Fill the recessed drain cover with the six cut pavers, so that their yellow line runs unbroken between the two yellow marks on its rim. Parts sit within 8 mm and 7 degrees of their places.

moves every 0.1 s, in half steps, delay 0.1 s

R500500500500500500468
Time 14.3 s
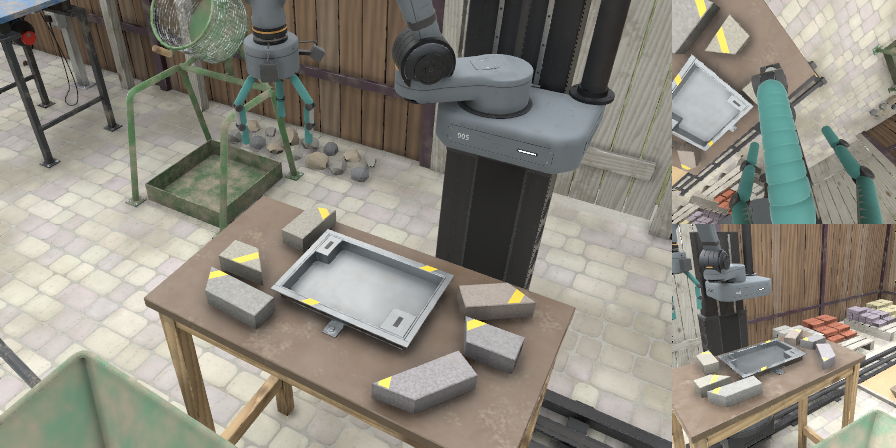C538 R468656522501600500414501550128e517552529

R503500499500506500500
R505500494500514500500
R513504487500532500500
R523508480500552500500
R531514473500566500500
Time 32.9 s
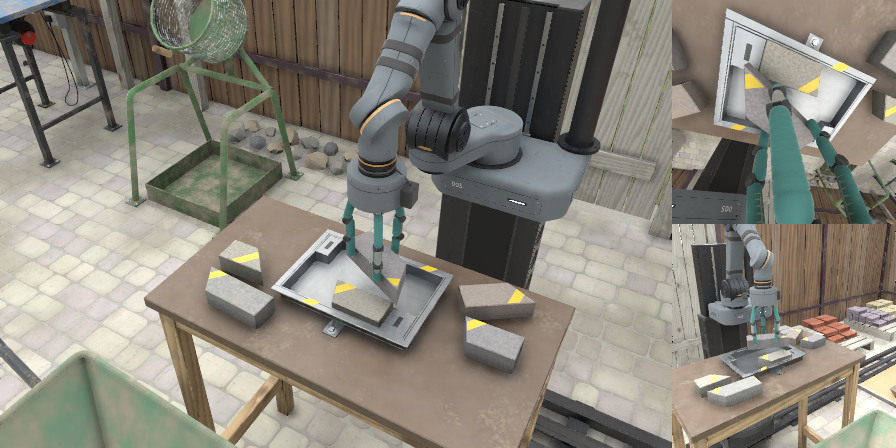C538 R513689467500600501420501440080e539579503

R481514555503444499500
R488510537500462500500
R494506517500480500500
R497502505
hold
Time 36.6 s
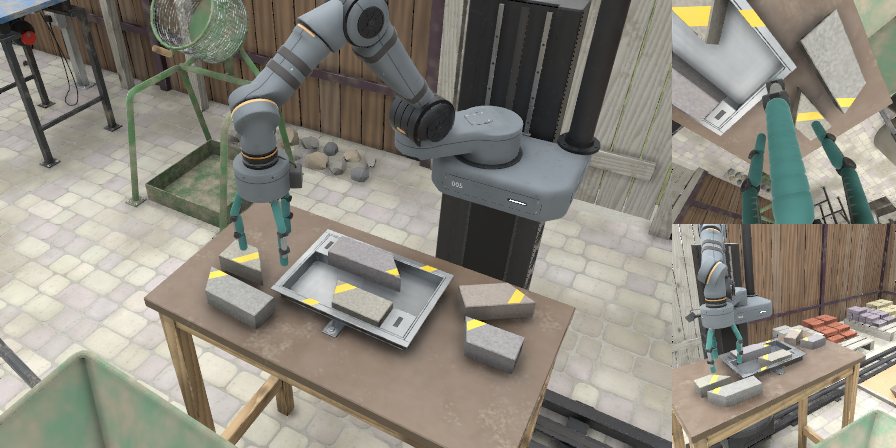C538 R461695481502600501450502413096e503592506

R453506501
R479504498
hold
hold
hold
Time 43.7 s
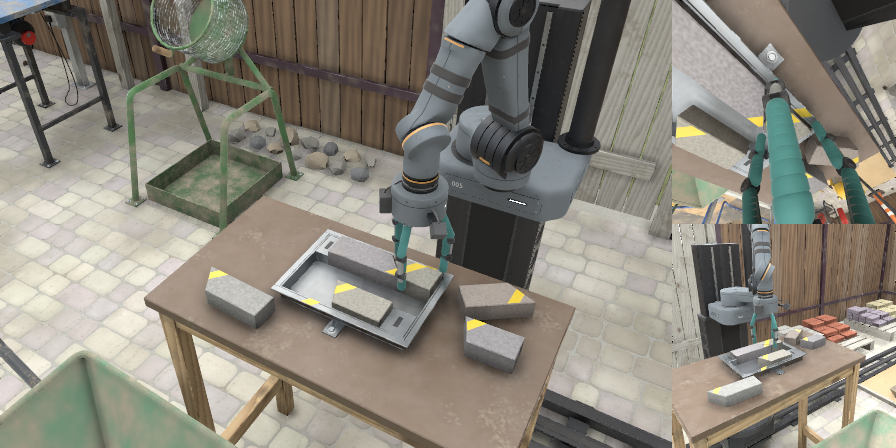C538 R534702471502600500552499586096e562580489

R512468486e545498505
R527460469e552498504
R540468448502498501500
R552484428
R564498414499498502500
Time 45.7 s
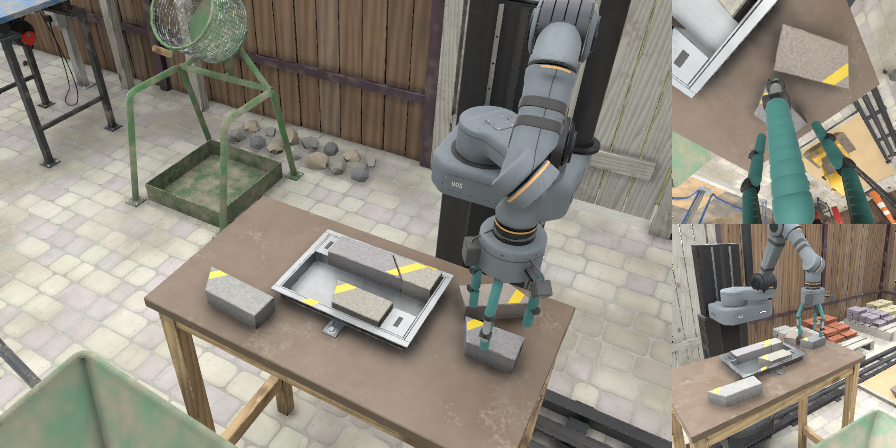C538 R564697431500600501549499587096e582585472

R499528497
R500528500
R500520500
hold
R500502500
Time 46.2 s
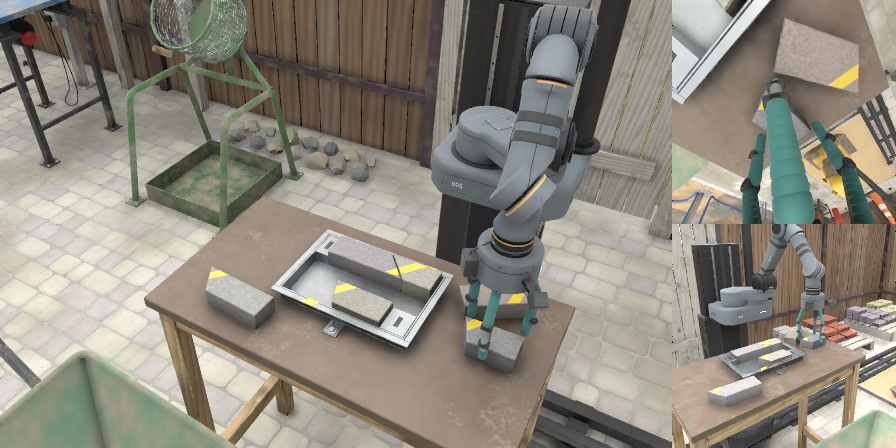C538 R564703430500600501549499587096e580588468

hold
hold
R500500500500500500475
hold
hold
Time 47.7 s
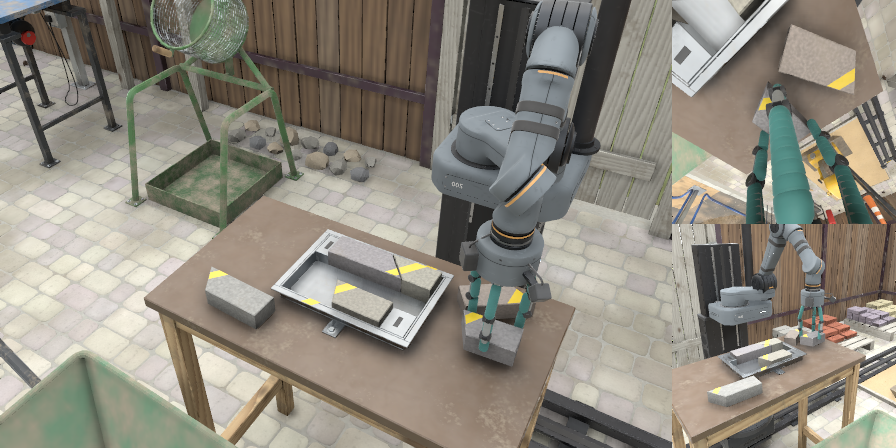C538 R562697431500600501542499591080e581586471

R450444519500434500500
R437468522500424500500
R426488527502420501500
R420496529502418501500
R418498530500418500500
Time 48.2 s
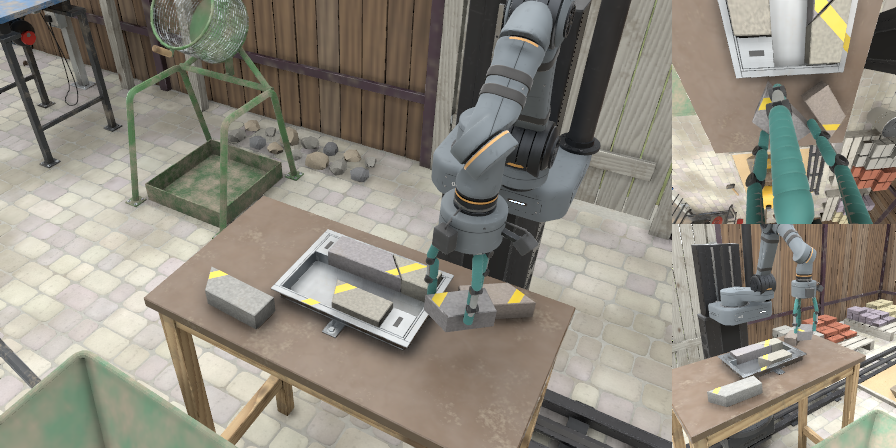C538 R546687437499600501476499597080e574582479

R418498530500418500500
R419498531502418501500
R419498531502418501500
R419496531500420500500
R419496531500420500500
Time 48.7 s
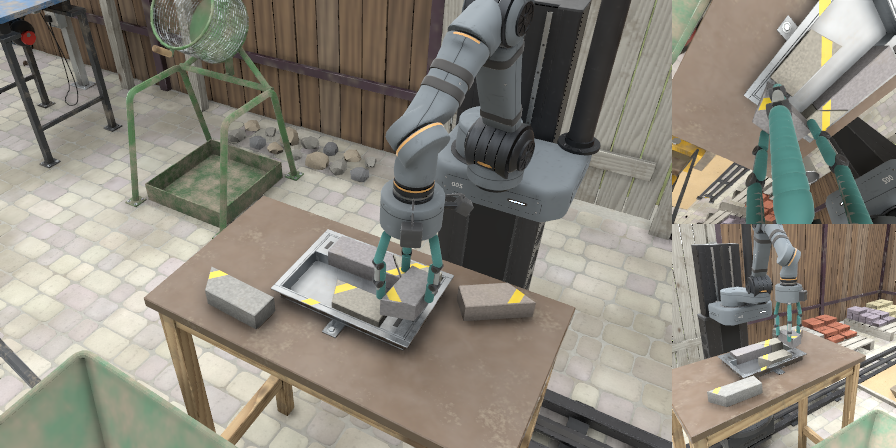C538 R524688445500600501415499552080e559581482

R418496530500418500500
R418498530500416500500
R419498531502418501500
R419498531502418501500e444508508
R422498530500418500500e442510509
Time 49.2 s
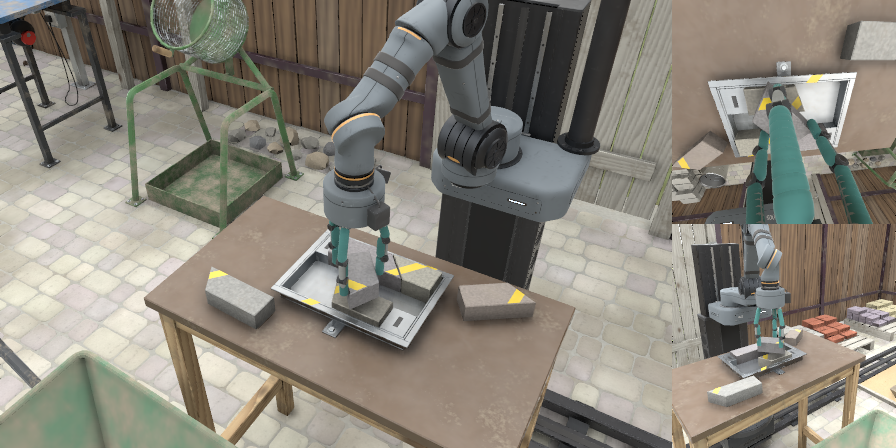C538 R502687454500600501403500477080e542582485

R430500527500420500500e444510512
R439502523500424500500e450510510
R455504518500436500500
R470506511500452500500
R483504507502470501500
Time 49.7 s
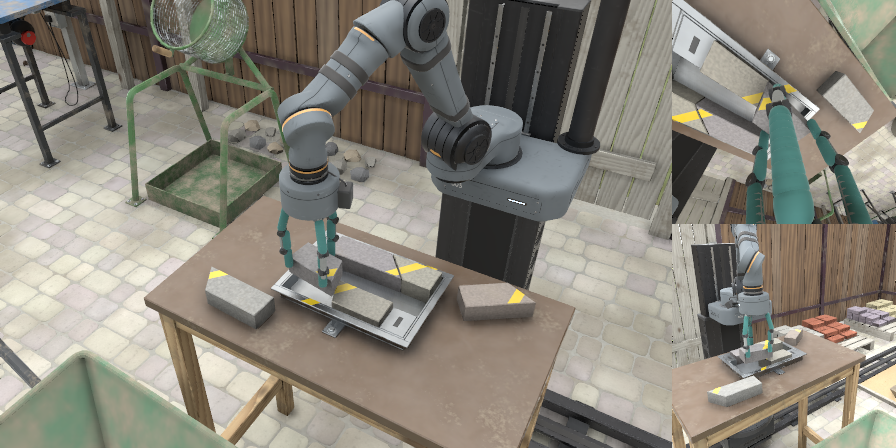C538 R485689460501600501439501421080e528585488

R492500503
R499500502500496500500
hold
hold
hold
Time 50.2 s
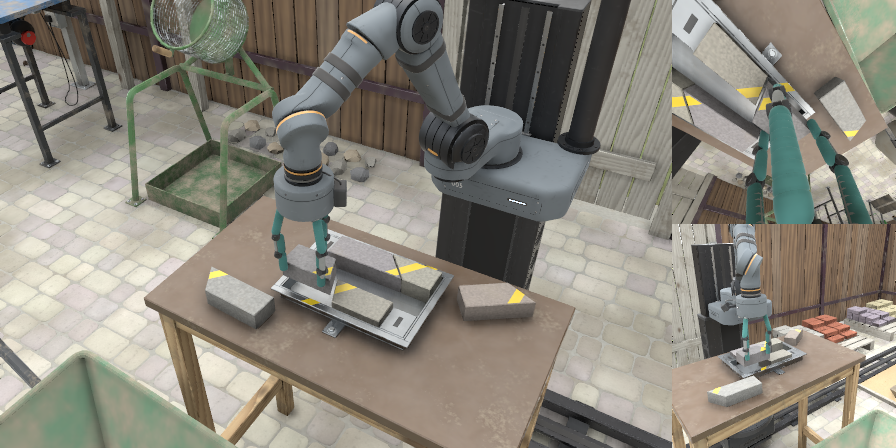C538 R483690461501600501448501415080e525586488

R501504498
R501512498500498500500
R502522501
R500528500
R500532500
R500532500
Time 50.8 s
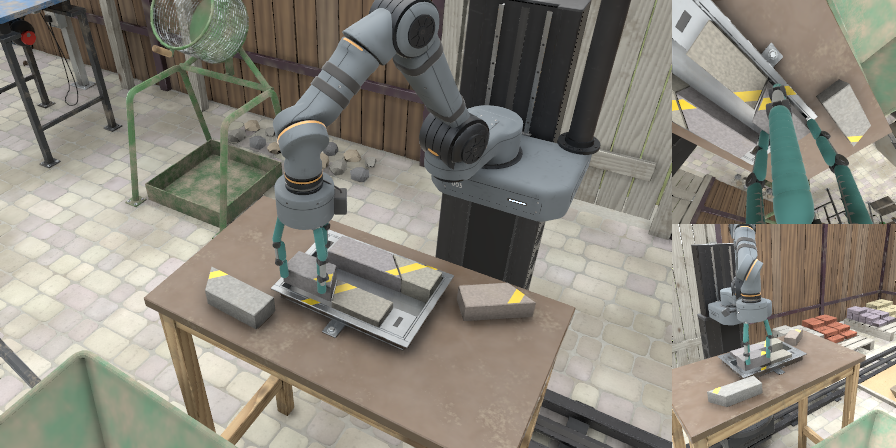C538 R484695460501600501448501414080e524587487

R500524500
R500518500
R500510500
R500506500
hold
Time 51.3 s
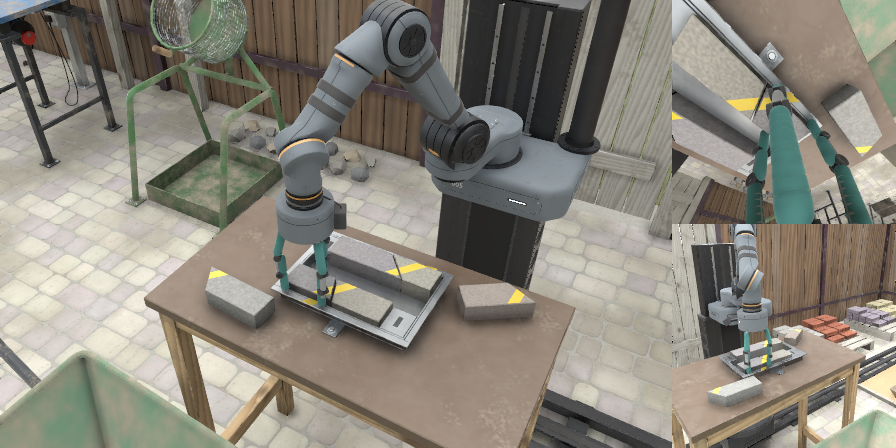C538 R483702460501600501448501414080e520590485

hold
hold
R500502500500498500516
hold
hold
hold
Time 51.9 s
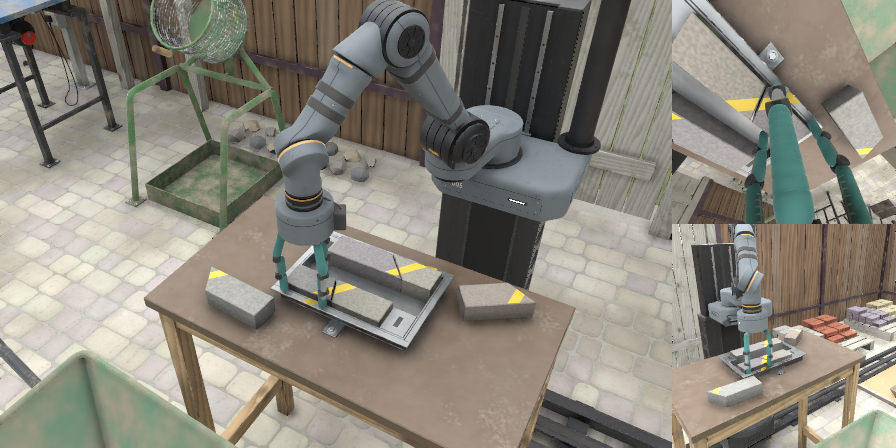C538 R483703460501600501449501414086e520590484

hold
hold
R498492499
R496478498
R483466498500502500500
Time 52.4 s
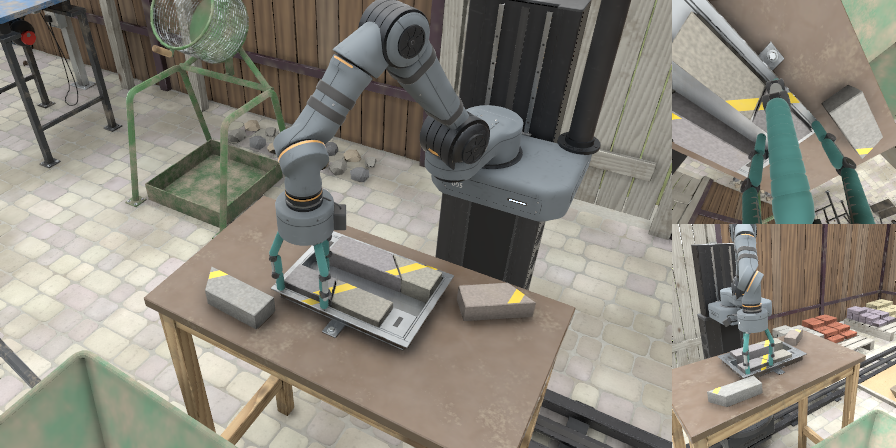C538 R483702460501600501449501414096e520590485

R462460494
R437468491500502500500
R412486487500504500500
R398500484500504500500
R392508483500504500500
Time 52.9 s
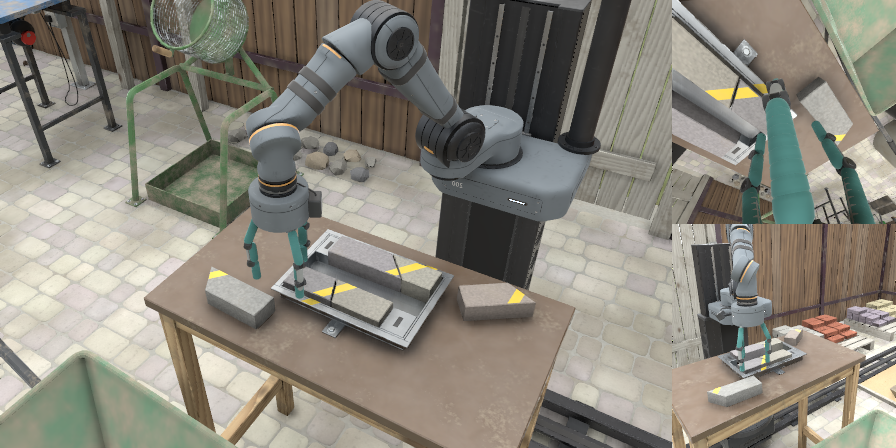C538 R470694458501600501447501415096e514592485

R404510485
R425510489
R453508492496502503500
R475506496
R490504497
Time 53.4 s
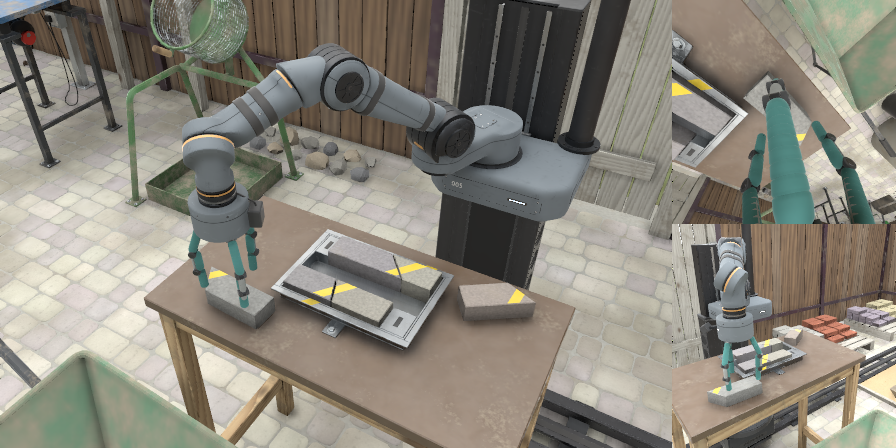C538 R448696455502600501445502416096e496608483

hold
hold
hold
R500510500
R498522499
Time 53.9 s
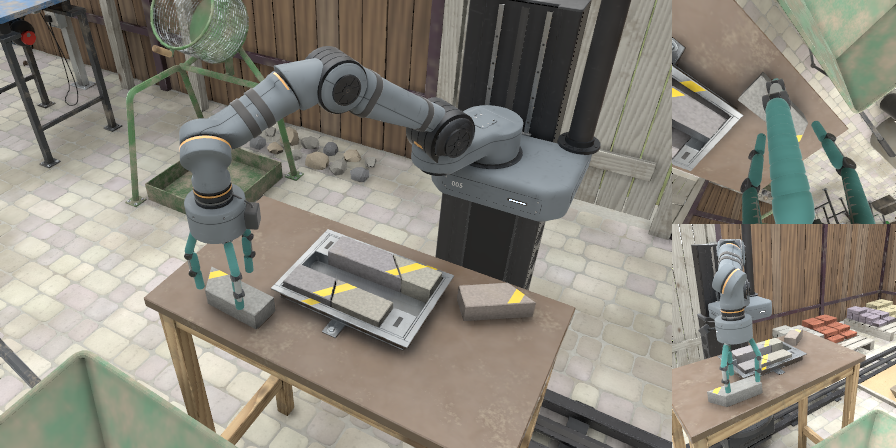C538 R447697455501600500445500417096e496609483

R498526499
R500522500
R502512501
R500504500
hold
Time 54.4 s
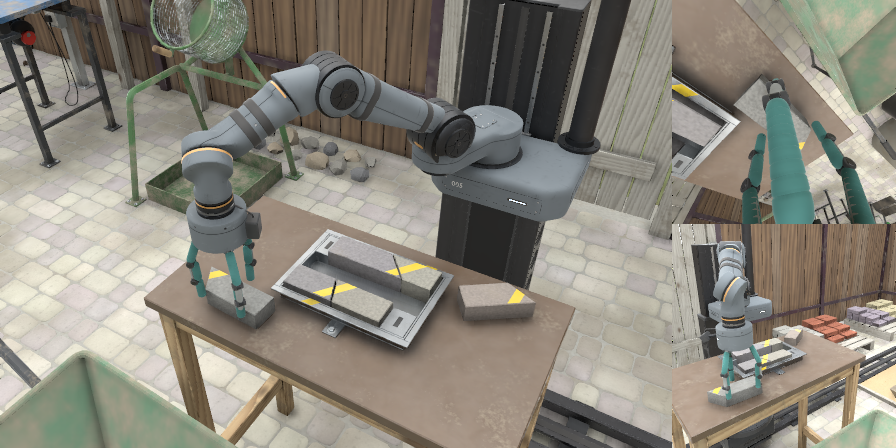C538 R447702455501600500445501417096e495610482

hold
R500500500500502500475
hold
hold
hold
hold
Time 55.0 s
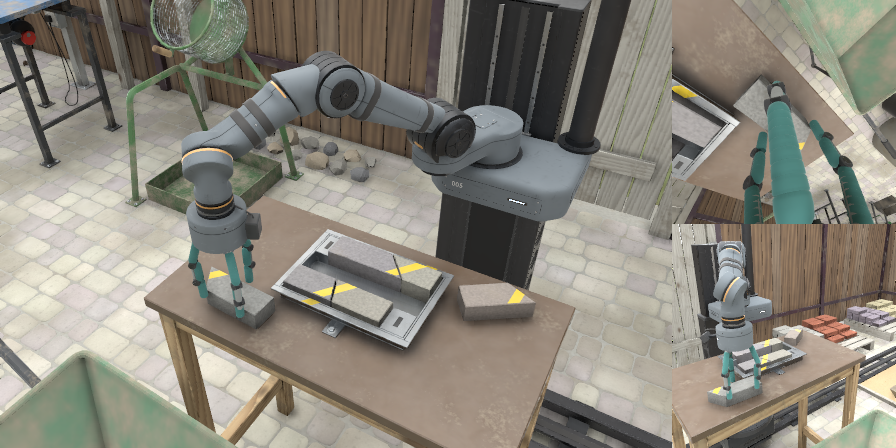C538 R446702455501600500444500417085e495610482

hold
R500496500
R500486500
R502468501500506500500
R509442505500522500500
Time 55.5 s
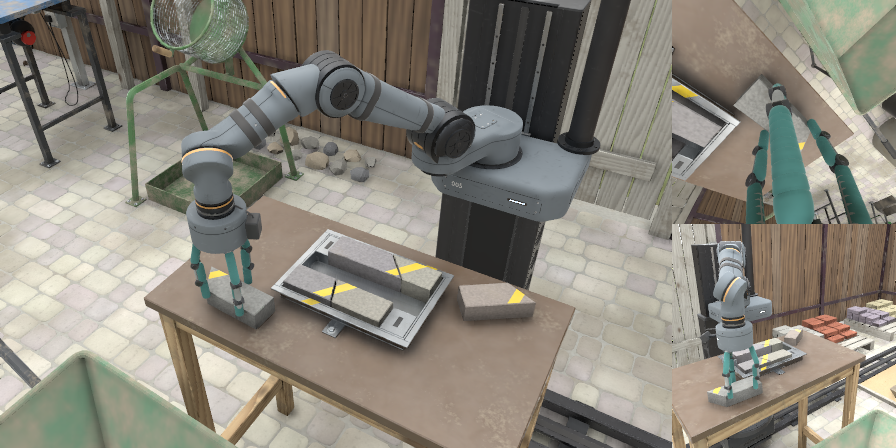C538 R446702455501600500444500417080e495610483

R516422508500538500500
R524430510500556500500
R532454512500572500500
R539478515501580498500
R546490519501580498500
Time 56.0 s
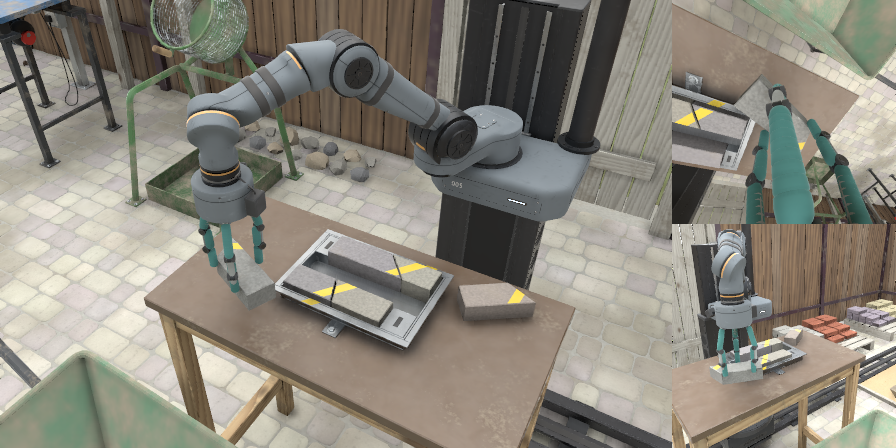C538 R451687457500600499414500448080e502601485

R554496523501580498500
R560496524501580498500e555472501
R562494525501582498500
R562494525502582496500
R559496525502582496500
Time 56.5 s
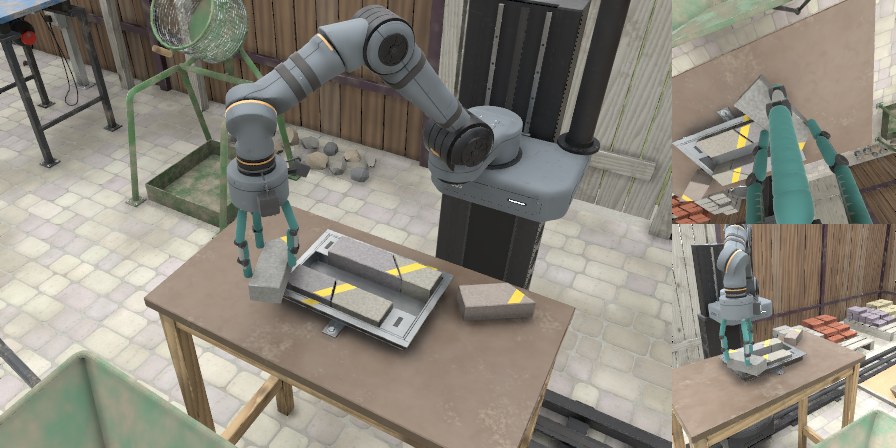C538 R466686462500600499403500523080e517592486

R559496525501582498500
R562496525501580498500
R562494523499582497500
R558496523499582497500
R555496524502582496500
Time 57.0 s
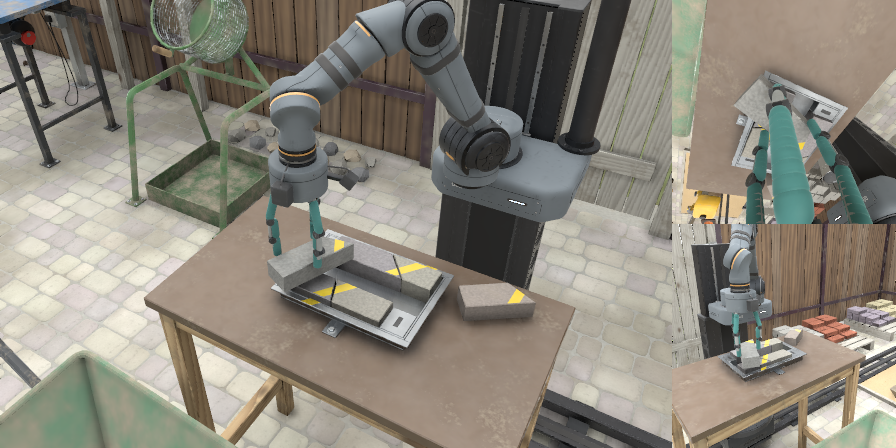C538 R482686469500600499448500585080e532586489

R552496522502582496500
R546496519501580498500
R539500515500576500500
R529502513500570500500
R521504508499556497500
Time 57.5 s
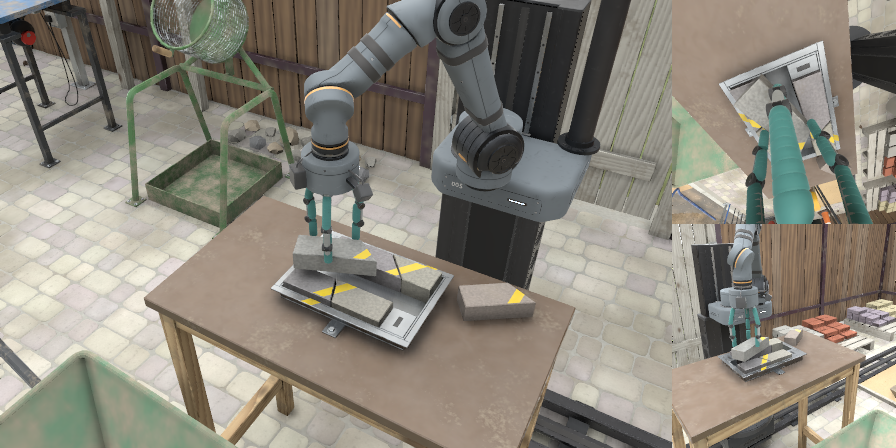C538 R495687474500600500522500597080e544583491

R513502505499538497500
R508502502500518500500
R504500502499506502500
hold
hold
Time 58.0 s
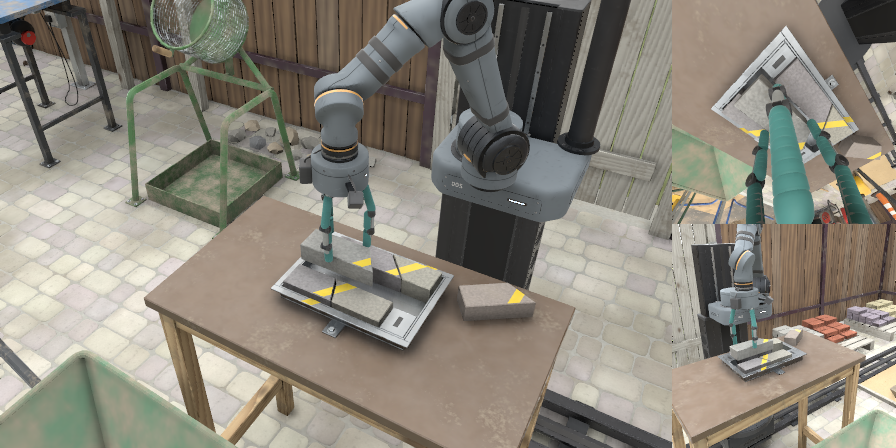C538 R499689475501600500551499586080e546583491

hold
hold
R500504500
R501514498502500501500
R501524498
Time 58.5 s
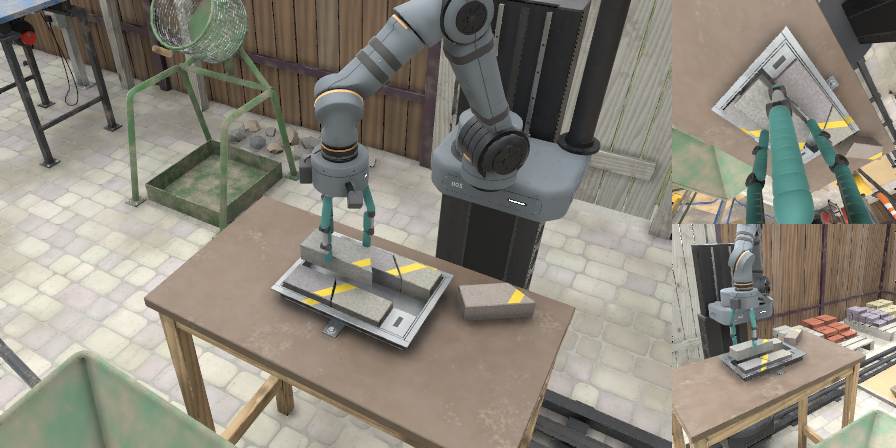C538 R499689475501600500551499586080e545583491

R500530500
R496530503
R494524504
R496516503
R499508502
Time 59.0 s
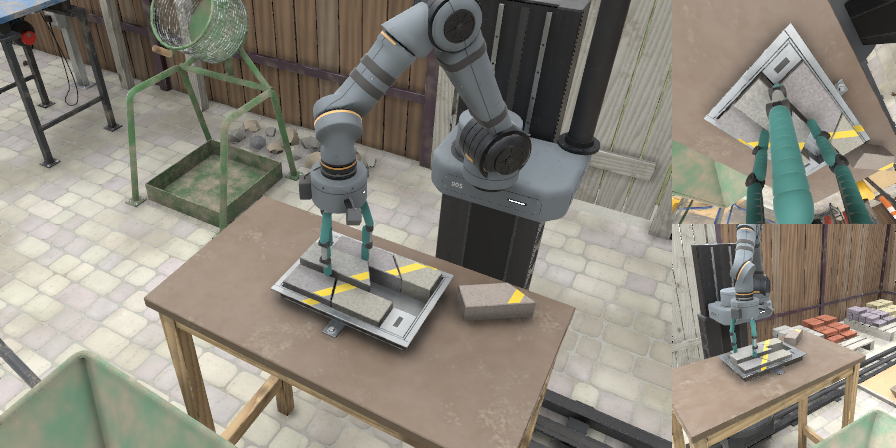C538 R498698475501600501551499586080e540585489

hold
R500496500
hold
hold
R500500500500500500516
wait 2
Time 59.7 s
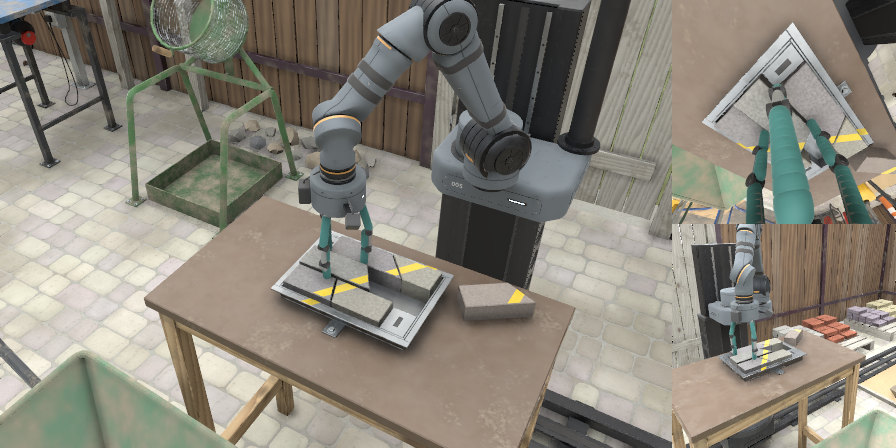C538 R498700476501600501551498586080e539586488

hold
hold
hold
R502492501
R504480500500502500500
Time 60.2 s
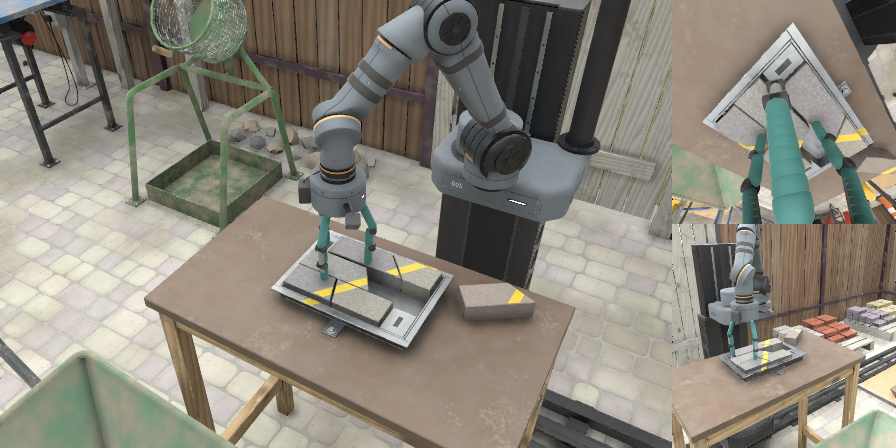C538 R498699475501600501551499586096e539586488

R516474495
R538474488500504500500
R562482480500508500500
R584492471500512500500
R599500465500516500500
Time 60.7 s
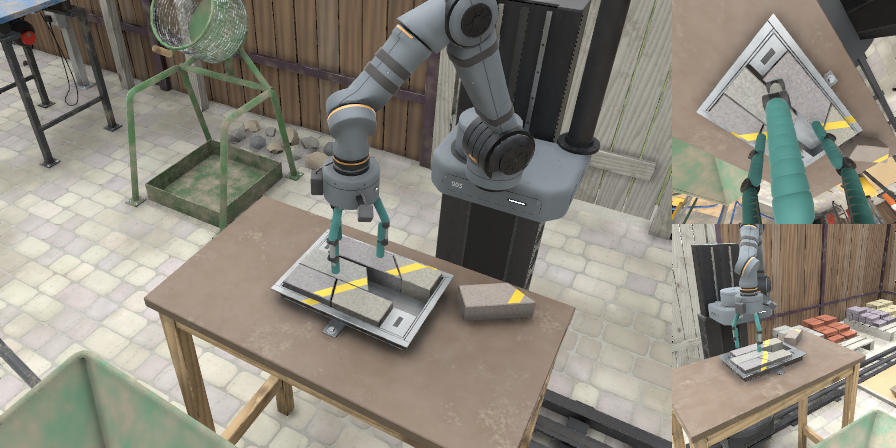C538 R506694473500600501555499584096e549583489

R607500462500520500500
R608500463500522500500
R608500463498524499500
R608502463498524499500
R608502463499524497500
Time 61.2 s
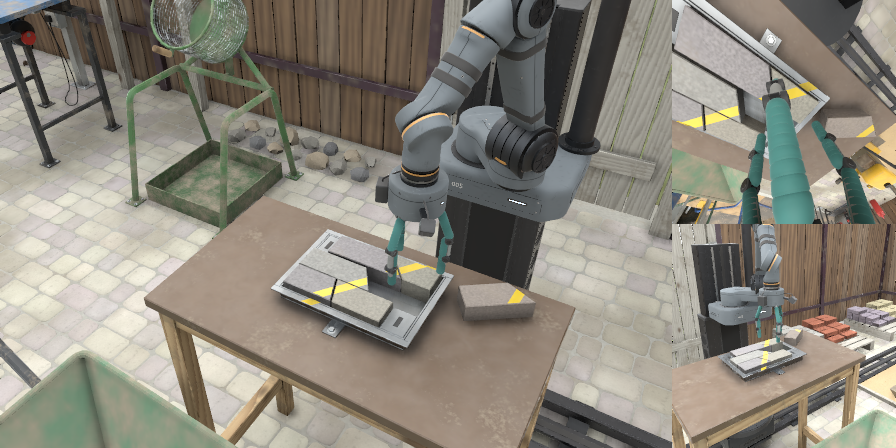C538 R534694463499600501570500572096e570580488

R608504463499520497500
R604508463498516499500
R590510469500514500500
R570510477501510498500
R544508484499506497500
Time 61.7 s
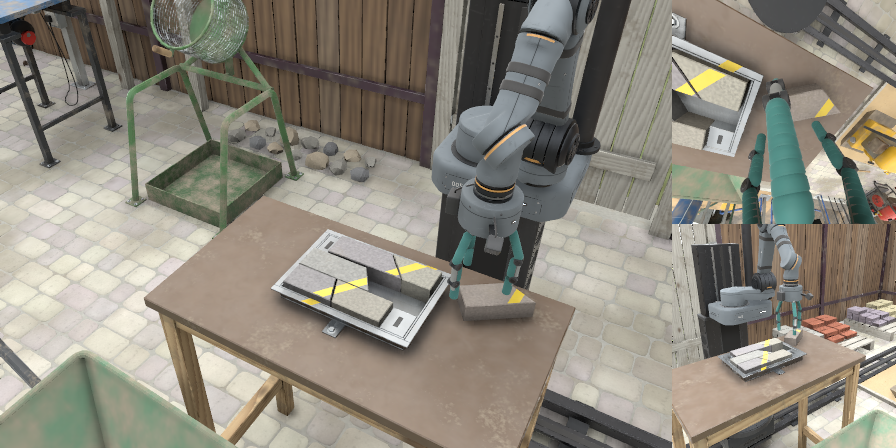C538 R562695453499600501581500558096e586580488

R522506491
R508502497498502499500
hold
hold
hold
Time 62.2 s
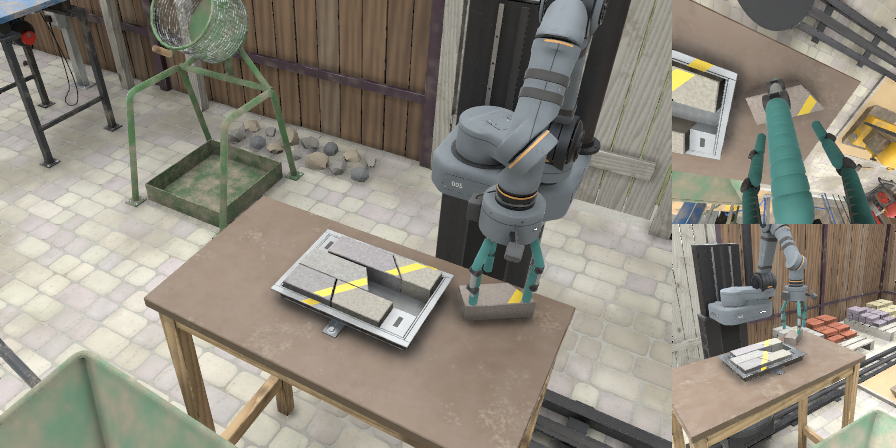C538 R569696451499600500583500555096e589580487

R501512498501500498500
R501524498
R500526500
R500522500
R500512500500498500500
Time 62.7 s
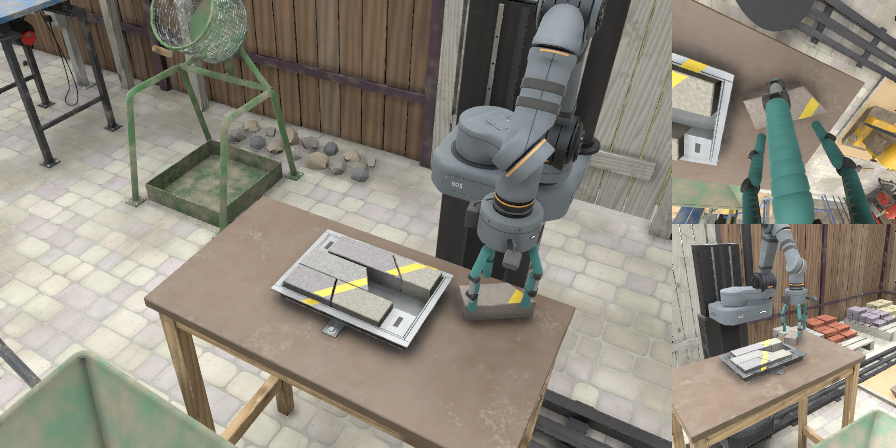C538 R569701451500600501583499555096e587581484

hold
hold
hold
R502500501500500500475
hold
R500500500
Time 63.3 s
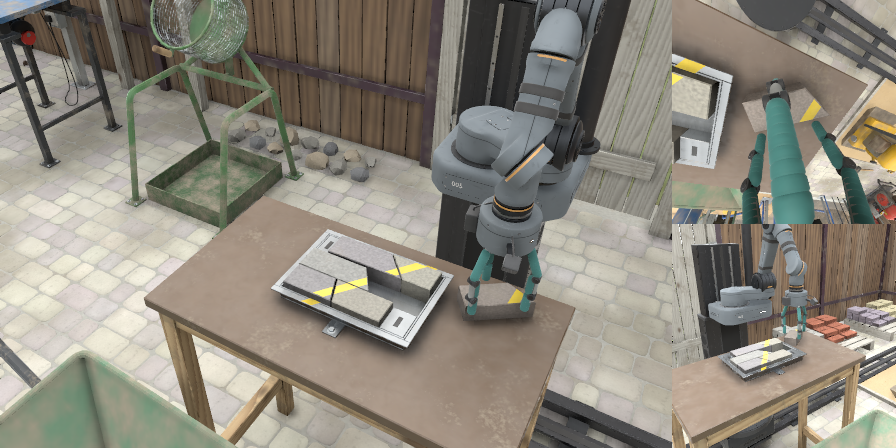C538 R569702451500600501583499556096e586582483

hold
hold
hold
hold
hold
